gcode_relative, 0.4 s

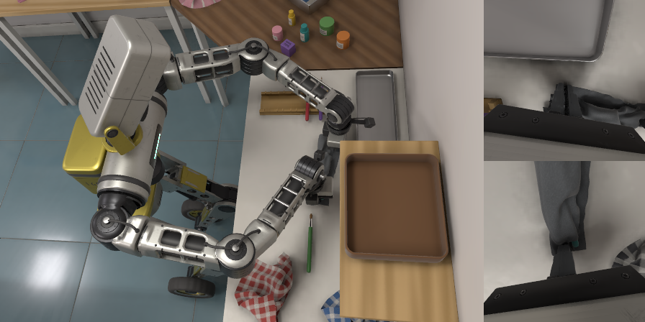R 504 -21 15, 4 1 -100, 100 -1 4, 0. L 572 161 13, 1 0 -100, -18 -98 -1, 5. Base. Camera 549 -502 1222, -20 44 -88, 98 10 -17

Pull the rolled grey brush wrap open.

T1 G91 G1 X0.0 Y0.0 Z0.0 A0.0 B0.0 C0.0 S2.5
T2 G91 G1 X-1.2 Y-0.6 Z6.2 A-0.1 B-0.2 C0.0 S0.0
